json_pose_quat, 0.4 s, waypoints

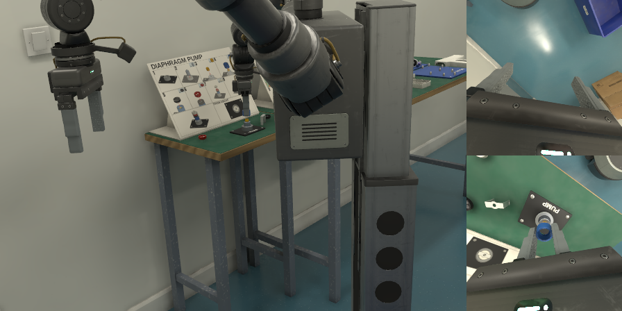R 234 -668 76, 0 0 -100, -1 100 0, 28. L 453 358 315, 0 0 -100, 0 100 0, 110. Base. Camera 133 1213 563, 8 -94 -33, -100 -6 -7
{"right": {"position": [0.234, -0.668, 0.076], "rotation": [0.001, -0.006, 1.000, -0.001], "gripper": 0.028}, "left": {"position": [0.453, 0.358, 0.315], "rotation": [0.000, 0.000, -1.000, 0.000], "gripper": 0.110}, "base": [0.000, 0.000, 0.000]}

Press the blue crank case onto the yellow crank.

{"right": {"position": [0.233, -0.668, 0.060], "gripper": 0.001}, "left": {"position": [0.454, 0.358, 0.315]}}
